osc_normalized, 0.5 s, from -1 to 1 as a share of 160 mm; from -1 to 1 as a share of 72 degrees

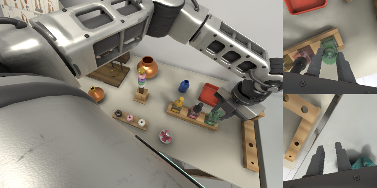R 530 -300 144, 0 0 -100, 86 -51 0, 23. L 410 -86 98, 0 0 -100, -38 -92 0, 28. Base. Head 37 57. Camera 96 42 502, 43 33 -84, 60 -80 0

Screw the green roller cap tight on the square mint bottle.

[0.000, 0.000, 0.000, 0.000, 0.000, 0.000, 0.58, -0.002, 0.000, -0.003, 0.004, -0.004, -0.797, 0.57, 0.000, 0.000, 0.000, 0.000, 0.000]
